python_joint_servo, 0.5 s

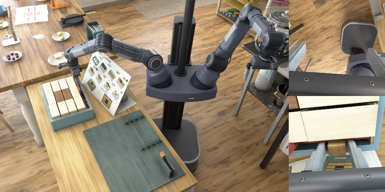R joints 62 40 -51 78 40 59 -54, 44 -707 115, 0 1 -100, -89 -46 0, 41. L joints 0 -1 0 84 -20 97 -2, 362 329 456, 0 0 -100, 0 -100 0, 110. Torso joints 574. Base. Camera 1408 -217 1314, -72 -1 -70, -4 100 2
right.servo_j([1.081, 0.696, -0.889, 1.356, 0.693, 1.025, -0.938])
right.gripper.move(0.041)
left.servo_j([-0.003, -0.023, -0.001, 1.468, -0.352, 1.691, -0.041])
left.gripper.move(0.110)
torso.move(0.574)
base.move(0.000, 0.000, 0.000)

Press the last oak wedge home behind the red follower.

right.servo_j([0.825, 0.525, -1.025, 1.513, 0.577, 1.035, -0.835])
